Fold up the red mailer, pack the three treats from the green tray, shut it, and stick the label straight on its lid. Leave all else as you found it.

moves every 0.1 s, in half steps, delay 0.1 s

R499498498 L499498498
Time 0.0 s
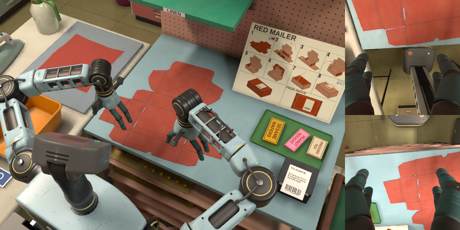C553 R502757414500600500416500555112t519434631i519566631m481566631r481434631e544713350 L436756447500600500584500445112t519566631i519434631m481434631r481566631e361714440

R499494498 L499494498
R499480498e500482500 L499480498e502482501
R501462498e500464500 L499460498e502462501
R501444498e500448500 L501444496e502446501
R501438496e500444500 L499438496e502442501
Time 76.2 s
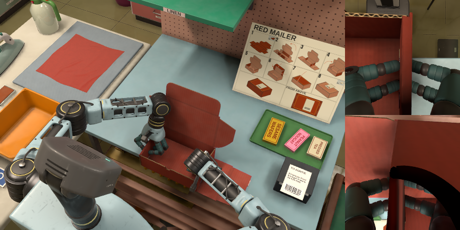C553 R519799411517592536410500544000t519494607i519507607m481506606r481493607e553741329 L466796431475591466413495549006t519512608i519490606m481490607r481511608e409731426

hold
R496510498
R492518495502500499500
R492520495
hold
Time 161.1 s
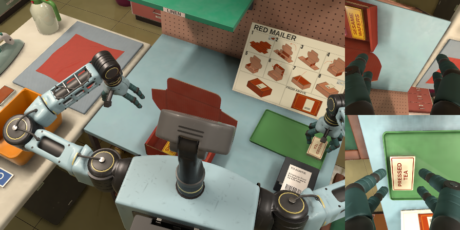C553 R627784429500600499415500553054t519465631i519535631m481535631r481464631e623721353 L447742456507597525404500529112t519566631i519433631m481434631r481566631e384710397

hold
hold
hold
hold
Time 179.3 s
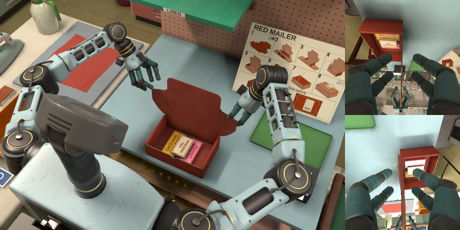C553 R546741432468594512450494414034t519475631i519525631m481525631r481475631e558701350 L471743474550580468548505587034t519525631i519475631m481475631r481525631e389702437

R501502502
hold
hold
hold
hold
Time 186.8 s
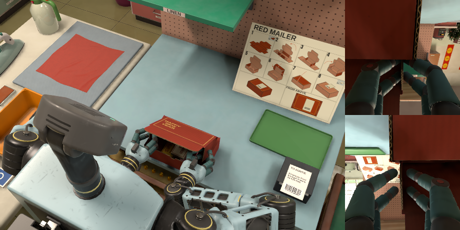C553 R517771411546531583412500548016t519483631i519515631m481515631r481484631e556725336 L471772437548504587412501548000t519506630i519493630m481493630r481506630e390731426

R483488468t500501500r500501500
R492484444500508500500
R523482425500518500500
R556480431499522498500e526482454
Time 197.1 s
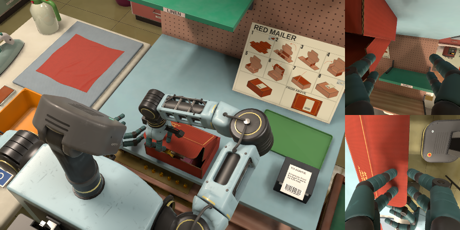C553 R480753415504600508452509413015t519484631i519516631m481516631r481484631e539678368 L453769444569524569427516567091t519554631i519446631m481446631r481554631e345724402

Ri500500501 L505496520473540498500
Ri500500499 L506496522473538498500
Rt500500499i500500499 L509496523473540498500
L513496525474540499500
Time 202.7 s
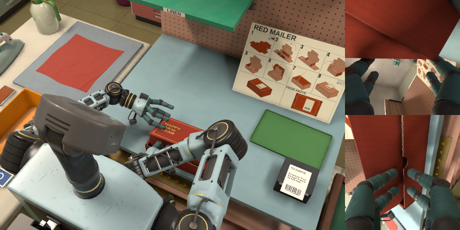C553 R482778418536566565468575442015t519484631i519516631m481516631r481485631e526700377 L484772455590528468517545588091t519553631i519446631m481446631r481554631e384738418

hold
hold
R503500501 Lt500499500
R502500496r500495501 Li500502501
R495496480
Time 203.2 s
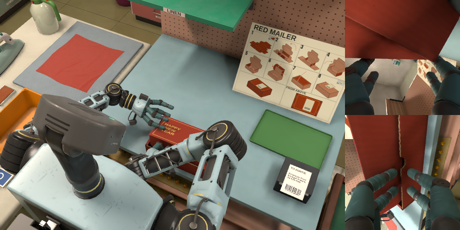C553 R482779417536567565468575442016t519484631i519516631m481516631r481485631e525700377 L484772455591528468517545588092t519554631i519445631m481446631r481554631e384738418

R497492460501502497500
R525484438509506492500r500495501
R561478423517508490500t500501500r500501500 L500502496503500501500
R596480419522508487500 L500504493511502503500i500503500
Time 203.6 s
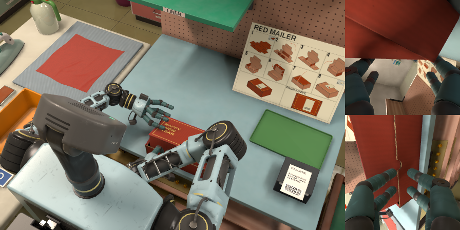C553 R485777410539563567469578445017t519483631i519516631m481516631r481481632e527700376 L484772455591528468517545588092t519553631i519445631m481446631r481554631e384738418

R615486423522508487500r500503499e549482480 L501506490520504506500
R627492428521508488500 L503510489532506511500t499500500
R632498432519506489500e569486463 L503514489541506513500
R634500435517504490500r500501500e616526413 L503516489546508514500
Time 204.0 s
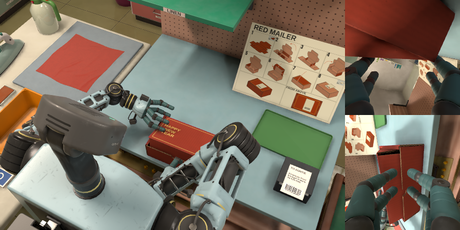C553 R504775398545552573472586456016t519484631i519516631m481516631r481483631e536697372 L485774454588536470518533593093t518554631i519445631m481446631r481554631e382737419

R636504439515504491500e656560349 L504518491546508514500t501500500i500504501
R638504438513504490500e666570292 L504516491541504506500
R640504438514502489500e642550259 L500514493531502497500i500505501
R641502440514500489500e602520251 L498510492520500495500
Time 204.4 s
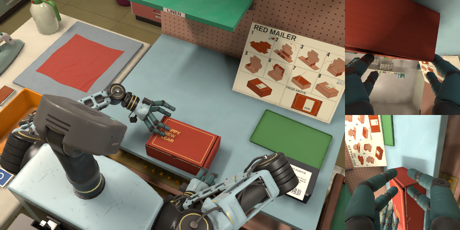C553 R525775389548544576475590463016t519484631i519516631m481516631r481484631e560706345 L485776453586546477520513597093t519554631i519444631m481446631r481554631e379736419

R640502441513500487500e563496261 L497502495511500495500i500506501
R639504444513498487500e531480273 L497486499
R638506446513498490500e501476294 L499468503
R638506446511496491500e481472318 L497446502
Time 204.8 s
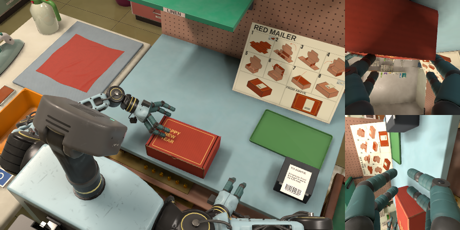C553 R548776380550535579480593471016t519484631i519516631m481516631r481484631e568705307 L485775453586546478520508598089t519554631i519449631m481446631r481554631e378736419

R639508444511496491500e468472347 L492432498i500499500
R639512444511494491500 L487430494i500497500
R636516446511494491500 L484440493
R622520454508494493500 L488460496
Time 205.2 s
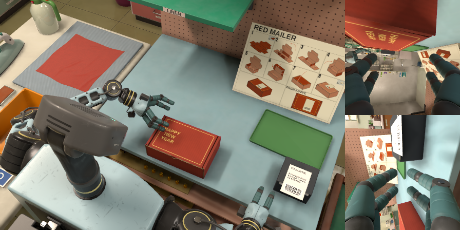C553 R570777372549528583485596477016t519484631i519516631m481516631r481484631e564700286 L484764452586546479520507598090t519554631i519448632m481446631r481554631e374732420

R600520465506496494500
R564514478 L496492498
hold
hold
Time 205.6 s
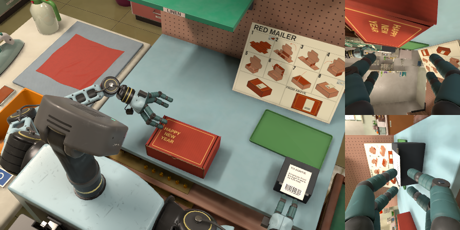C553 R583780368547524585488597479016t519484631i519516631m481516631r481484631e563700285 L483762452586546479520507598090t519554631i519447632m481446631r481554631e372731420

hold
R499498498500500500500
hold
hold
hold
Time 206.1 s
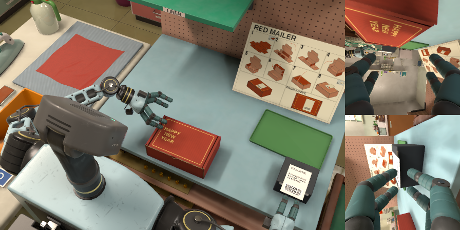C553 R583780368547524585488597479016t519484631i519516631m481516631r481484631e563700285 L483762452586546479520508598090t519554631i519447632m481446631r481554631e372731420

hold
hold
R496500500 L497500502
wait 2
L497498499
hold
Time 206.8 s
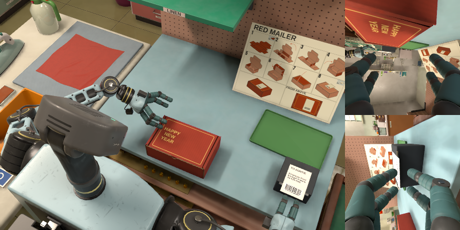C553 R583780368548525584488597479016t519484631i519516631m481516631r481484631e563700285 L483762452586546479520508598090t519554631i519447632m481446631r481554631e372731421

hold
R501498502t500499500i500501500m500501501r500499500 L499498498t500499500r500499500
R507498515t500497500i500504500m500504501r500497500 L507498496506500506500t500488500i500511500m500511500r500488500
R516500530m500503500 L516494495511502514500
R520500541 L526492493518504522500t500489500i500510500m500511500r500489500
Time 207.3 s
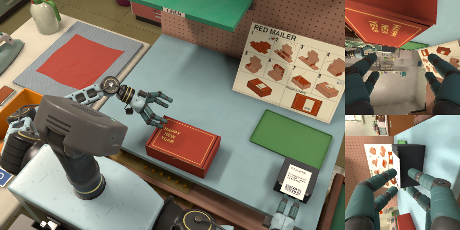C553 R584780370547524585488597479021t519482631i519519631m481518631r481482631e563700286 L484762452585549480520506598075t519545631i519454632m481453632r481546631e373730421

R524500544 L533490492521504527500t500488500i500510500m500511500r500489500
R517500532r500499500e504512519 L525492494516502523500t500488500i500511500m500511500r500488500
Re501508506 Lt500495500i500511500m500511500r500489500
R500498504 L502496496t500496500i500504500m500505500r500495500
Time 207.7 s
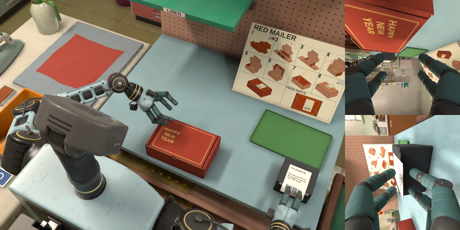C553 R588781376547525585488597479023t519481631i519520631m481519631r481481631e565702289 L488761452578561484521499598051t519532631i519465632m481465632r481534631e377727425

R497496499 L498496497i500505500m500505500r500496500
Lt500493499i500509498m500508498r500491498
Lt500499500i500503500m500503500r500498500
Rt500506500i500494500m500495500r500506500 L505498497505502504500
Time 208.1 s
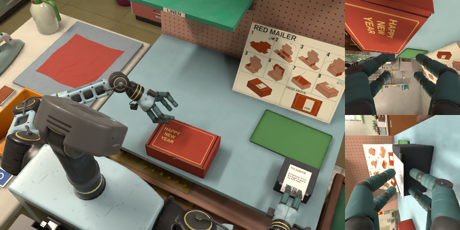C553 R587781376548524585488597479023t519481631i519520631m481519631r481480631e564702289 L488761451577561484521499598040t519528631i519472631m481472631r481527631e377727426

L517494494514502515500t500502500i500498500
Rt500506500r500506500 L530490491520504525500m500499500
Rt500506500i500494500m500495500r500506500 L536488490524504532500
Rt500506500i500494500m500495500r500506500 L538488489526504536500
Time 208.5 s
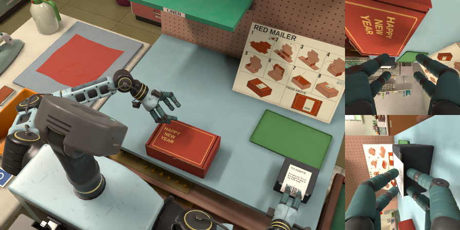C553 R587781376548525584488597479009t519488631i519514631m481514631r481487631e564702289 L492760450570571488524493597044t519530631i519470631m481470631r481529631e382724429

Rt500506500i500494500r500506500 L538488489528504534500
Rt500506500i500494500m500495500r500506500 L539488491528504534500
Rt500501499i500494499m500495500r500505499 L539488491528504534500
Rt500500499i500496500m500495500r500502500 L539488491528504534500
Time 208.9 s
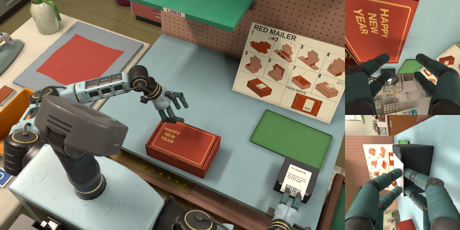C553 R588781376548524584488597479000t519493632i519508632m481508631r481493632e564702289 L498759449554584498528484595044t519530631i519470631m481470631r481529631e394719432

Rt500503499i500498499m500499500r500502499 L539488488529504536500
Rt500508497i500493496m500495497r500509496 L539488488526504536500
Rt500512495i500488493m500489494r500515492 L539488488526504536500
R497492499t500513494i500483491m500485492r500518491 L539488488528504534500
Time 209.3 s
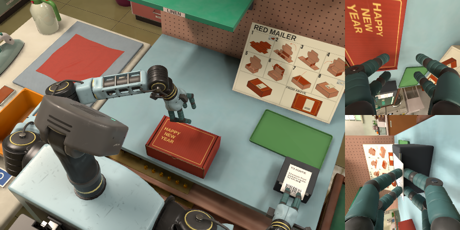C553 R588781376548524585488597479000t519494631i519507631m481507631r481494631e564702289 L505757448537592510535476591044t519530631i519470631m481470631r481530631e409714433

R496480498i500484492 L539488488528504534500
R496468498r500516492 L535488488527504533500
R496460498t500511495 L532490490522504529500
R495452496501500497500 L521492492517502520500
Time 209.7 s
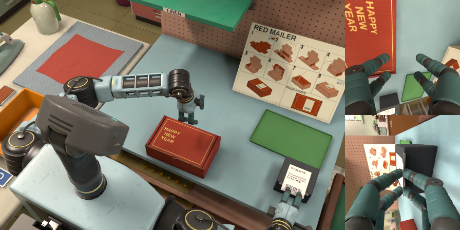C553 R588777376547525584488597479000t519495631i519506631m481506630r481495631e564700286 L511756446519595523542470586044t519530631i519470631m481470631r481530631e424708431

R495440496
R495434496 L502496496505500504500
R495432496
R495444496
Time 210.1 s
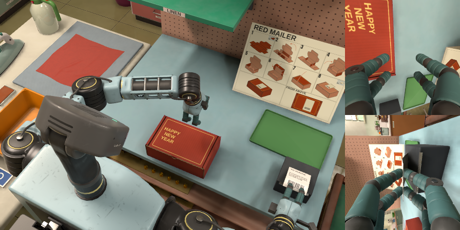C553 R587768375548524584489597479000t519495631i519506631m481506630r481495631e560696279 L513755446514595528544469584044t519530631i519470631m481470631r481530631e428706429

R496464498
hold
R497494499 L497500499
hold
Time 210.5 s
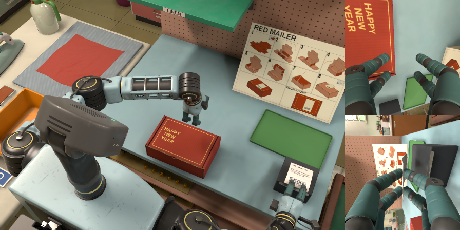C553 R587763375548524584489597479000t519495631i519506631m481506630r481495631e559694276 L513755446514595528544469584044t519530631i519470631m481470631r481530631e428706429

hold
hold
hold
R479498520
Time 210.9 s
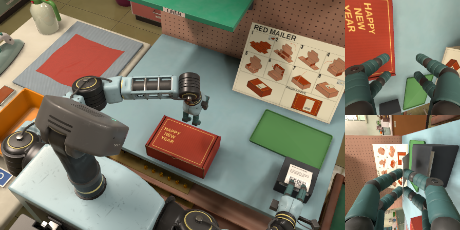C553 R587763375548524585489597479000t519495631i519506631m481506630r481495631e559694276 L513755446514595528544469584044t519530631i519470631m481470631r481530631e428706429

R459498544499500503500
R430498570499498503500
R411498585497498502500
R390498585
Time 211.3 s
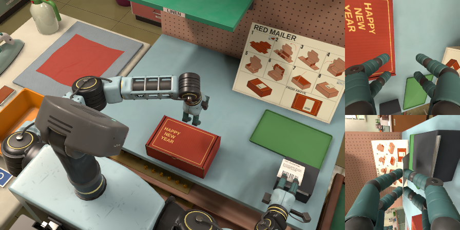C553 R579763384547525585488597478000t519495631i519506631m481506630r481495631e562697282 L513755446514595528544469584044t519530631i519470631m481470631r481530631e428706429

R379498578498498501500
R371500569498498501500
R369500561e520546607
R367498558
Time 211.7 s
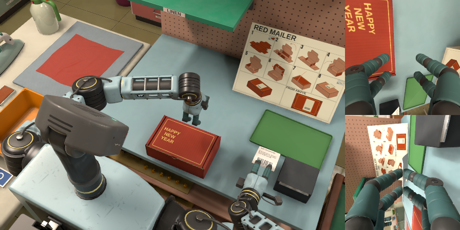C553 R559763396546526585487597477000t519495631i519506631m481506630r481495631e567705297 L513755446514595528544469584044t519530631i519470631m481470631r481530631e428706429

R365498556500498500500
R364500554
R364500554e476564629
R363500553498498501500e461564632
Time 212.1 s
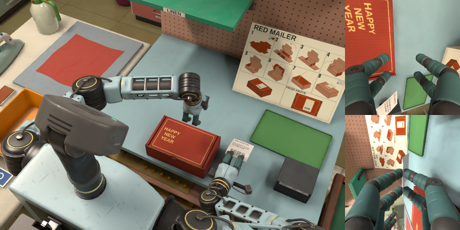C553 R537763406546526585488597477000t519495631i519506631m481506630r481495631e566714317 L513755446514595528544469584044t519530631i519470631m481470631r481530631e428706429

R363500553
R362500551
R364500550 L497500499
R365502547 L497512499
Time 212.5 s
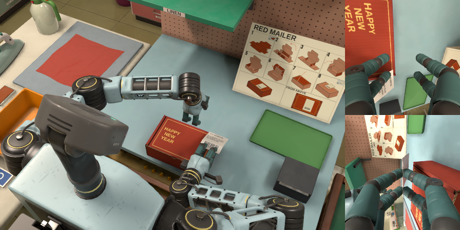C553 R516764414546527585488596476000t519495631i519506631m481506630r481495631e556725337 L513755446514595528544469584044t519530631i519470631m481470631r481530631e428706429

R376506543499498503500 L497526499
R409522532494498506500e435534558 L497546499
R449540517485498509500 L497558499
R481542507475498513500 L499566498
